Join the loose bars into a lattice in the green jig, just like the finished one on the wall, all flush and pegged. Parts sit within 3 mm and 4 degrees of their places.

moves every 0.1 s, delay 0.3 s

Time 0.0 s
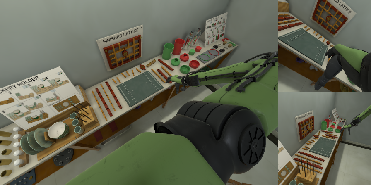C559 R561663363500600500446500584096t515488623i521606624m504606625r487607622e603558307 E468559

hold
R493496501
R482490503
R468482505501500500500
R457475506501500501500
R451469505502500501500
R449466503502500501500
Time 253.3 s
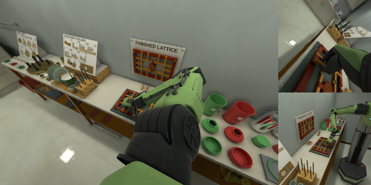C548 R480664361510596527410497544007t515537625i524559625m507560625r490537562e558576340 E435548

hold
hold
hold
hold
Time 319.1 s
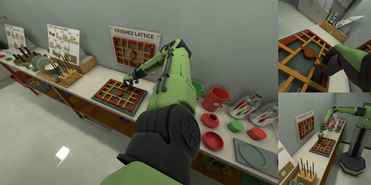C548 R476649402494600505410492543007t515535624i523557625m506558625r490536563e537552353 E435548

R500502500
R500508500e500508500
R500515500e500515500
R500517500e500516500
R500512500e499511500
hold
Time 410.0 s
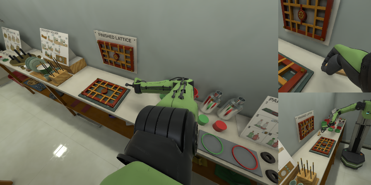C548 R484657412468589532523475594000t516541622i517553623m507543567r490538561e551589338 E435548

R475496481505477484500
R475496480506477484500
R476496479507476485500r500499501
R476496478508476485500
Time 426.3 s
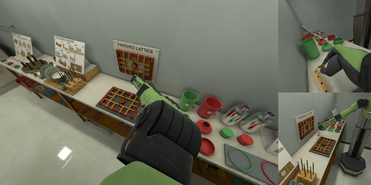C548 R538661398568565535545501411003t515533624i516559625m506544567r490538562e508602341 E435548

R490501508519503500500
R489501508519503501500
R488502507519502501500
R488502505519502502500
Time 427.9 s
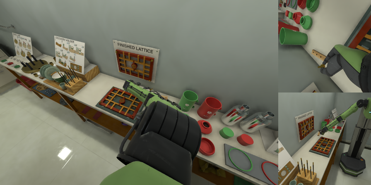C548 R520663406569522569526582449003t515533624i516559625m506544567r490538562e518611333 E435548

R488505494513494512500
R488505493512493513500
R488505493511492514500
R487505492509492515500
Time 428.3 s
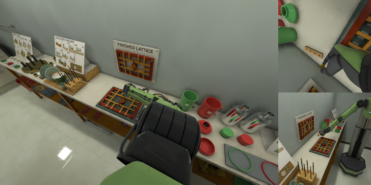C548 R515664405562515577514594470003t515533624i516559625m506544567r490538562e527613330 E435548

R487505492508492516500
R487506492507493517500
R486506492506493517500
R486505492504494517500
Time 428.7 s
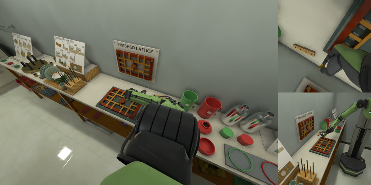C548 R509667402551513585497599487003t515533624i516559625m506544567r490538562e537613326 E435548

R486504491503494518500
R486504491502494519500
R486503491500495519500
R487503491499495518500
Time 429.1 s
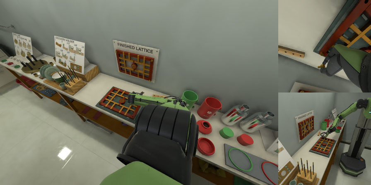C548 R503669399538517591473596494003t515533624i516559625m506544567r490538562e546610325 E435548

R487503490498495518500
R487503490496495518500
R487502489495495518500
R488501488493495518500
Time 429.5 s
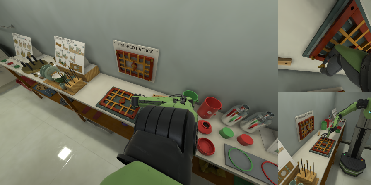C548 R497670395526524593448585492003t515533624i516559625m506544567r490538562e553605325 E435548

R489500486492495517500
R489500485491494516500
R490499483489494515500
R491499482488494513500
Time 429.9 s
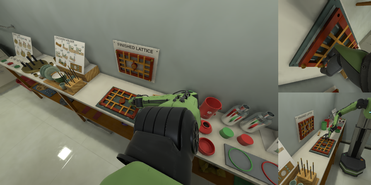C548 R491672391511536593429568482003t515533624i516559625m506544567r490538562e558599327 E435548

R493499480487493512500
R494499479485493511500
R496498477484493509500
R497497476484493507500
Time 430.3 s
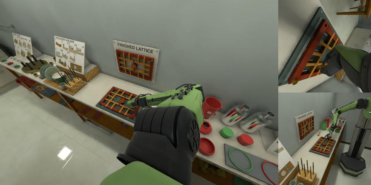C548 R485672384495551586418547467003t515533624i516559625m506544567r490538562e561590330 E435548

R498497475483492506500
R500497473483492504500
R503497473483493502500
R504497473483493501500
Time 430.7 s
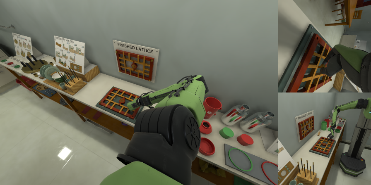C548 R483672374479567571418527450003t515533624i516559625m506544567r490538562e561581335 E435548

R503497481488495501500
hold
R500499499
hold
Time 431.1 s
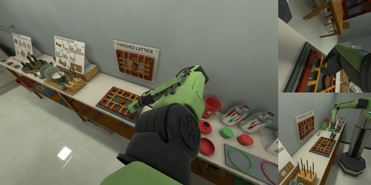C548 R483672361469581550423509437003t515533624i516559625m506544567r490538562e558572340 E435548

R500500499499500500500
R501498491494498499500
R504496480487495499500
R504496480487495499500
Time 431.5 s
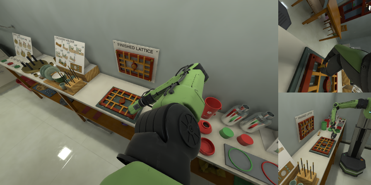C548 R483672359468583546424506435003t515533624i516559625m506544567r490538562e558571341 E435548

R503498486491497499500
R502499493495498499500
R501499496
hold
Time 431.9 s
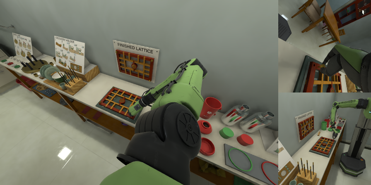C548 R485671352467589531428497431003t515533624i516559625m506544567r490538562e556568343 E435548

hold
hold
R502500500
R503501500
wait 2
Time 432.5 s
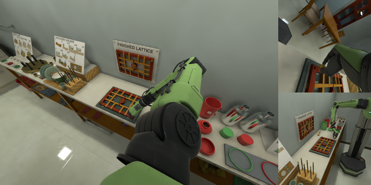C548 R485670350467590528428495430003t515533624i516559625m506544567r490538562e555567344 E435548

hold
hold
R500500500500500501500
hold
hold
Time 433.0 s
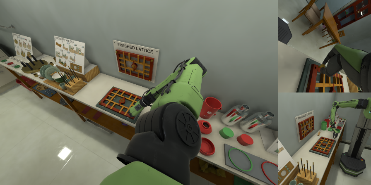C548 R486671350467590528428496430003t515533624i516559625m506544567r490538562e555567344 E435548

R499500500
R499500500501500500500
hold
hold
hold
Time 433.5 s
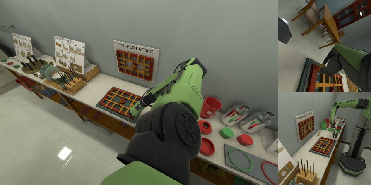C548 R486671351466590528428495430003t515533624i516559625m506544567r490538562e555567344 E435548

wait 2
R500502499
R500507499e500508500
R500512500e500513500
R499512500e500513500
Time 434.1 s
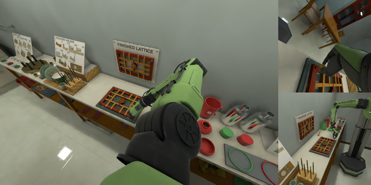C548 R486671351466590529429495430003t515533624i516559625m506544567r490538562e556567344 E435548

R499506500
hold
hold
hold
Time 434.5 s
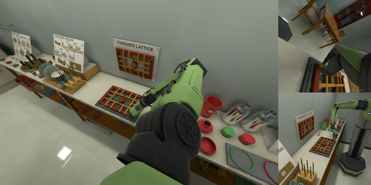C548 R486671350466590529428495430003t515533624i516559625m506544567r490538562e556567343 E435548

hold
R500501500
R500505500e500505500
R500509500e500510500
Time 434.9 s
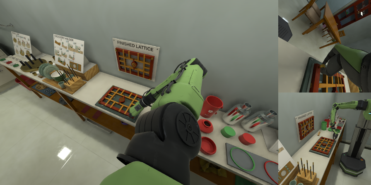C548 R486671350466590529429495430003t515533624i516559625m506544567r490538562e556567344 E435548

R500510500e500511500
R500506500e500507500
hold
Rt503504499r500499501
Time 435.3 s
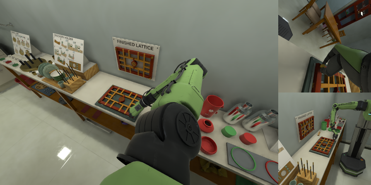C548 R486671350466590529429495430003t515533624i516559625m506544567r490538562e556567344 E435548

hold
Rr500499501
Rt502503500i501495499
Rt501501500i500498500
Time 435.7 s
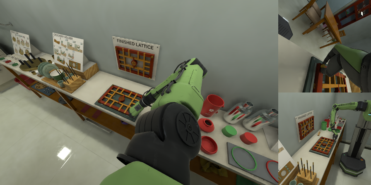C548 R486671351466590529429496430003t513534623i516559625m506544567r490537563e555567344 E435548

Rt500499500i500501500r500501499
Rt500498500i499502500
Rt500496500i499503499
Rt501495500i500504499
Rt502492501i500506500m500500502r500501502
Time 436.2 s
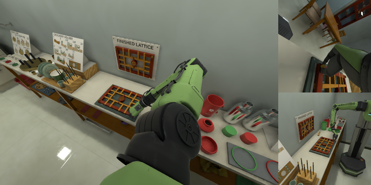C548 R486671351466590529429496430004t513533623i516560626m506544567r490537563e555567344 E435548

Rt503491501m500501504r500502503
Rt504491502i499503501r500502503
Rt504492502i499501500m500501503
R501498501t504493502m500500502r500501501
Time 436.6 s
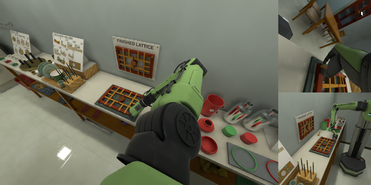C548 R486671350466590529429495430009t512530623i516565625m506544567r490538562e556567344 E435548

R501493501t505493502m500500502e500493500
R501485501m500500502e500485500
R500477500t500502500e499479501
R500471499t498505499e497475502
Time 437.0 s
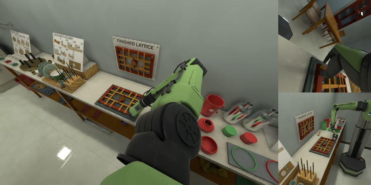C548 R486671351466590529429496430017t514525624i515568625m506545571r490540565e556567344 E435548

R500471499t498505499m500499501e497475502
R501473499t499503499e499476501
R502473500e499477501
R502473499m500500501e500477500
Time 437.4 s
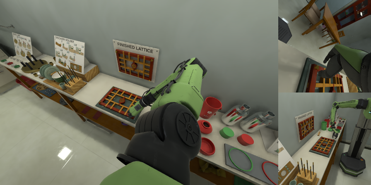C548 R485670351466590528429495430019t516522625i515568625m506544573r490540566e555567344 E435548

R502473499e500477500
R502474499e500478500
R502478499e503479498
R502486499e503486498
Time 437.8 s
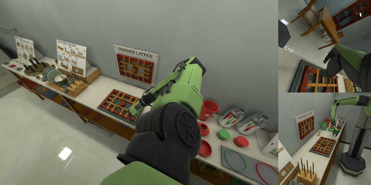C548 R485670351466590527429495430015t515525624i515568625m507543574r490540566e555567344 E435548

hold
hold
hold
hold
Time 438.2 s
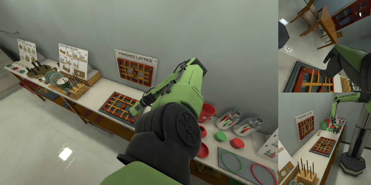C548 R486671350466590529429495430015t515526624i515568625m507543574r490540566e556567344 E435548

R499499500
hold
hold
hold
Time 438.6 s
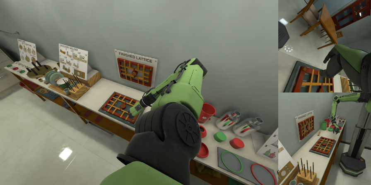C548 R486671350466590529429495430015t515526624i515568625m507543574r490540566e556567343 E435548

hold
hold
hold
hold
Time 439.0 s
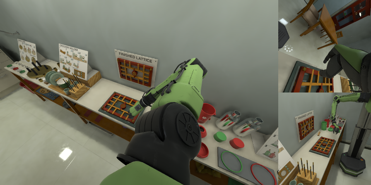C548 R486671351466590529429495430015t515526624i515568625m507543574r490540566e556567344 E435548

hold
hold
hold
hold
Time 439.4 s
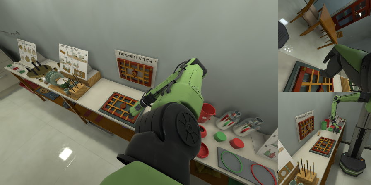C548 R486671351466590529429495430015t515526624i515568625m507543574r490540566e556567344 E435548

done
